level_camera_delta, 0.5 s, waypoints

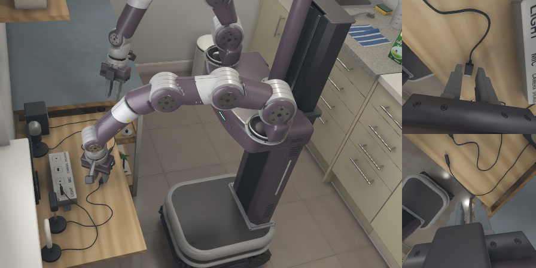R -166 1030 1229, -7 97 -21, -94 0 33, 22. L -162 1156 952, 6 98 18, -96 1 27, 27. Base. Camera 1806, 11 69 72, 99 -15 0

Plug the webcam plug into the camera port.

R500500500 L500523502504497500500 B500500500
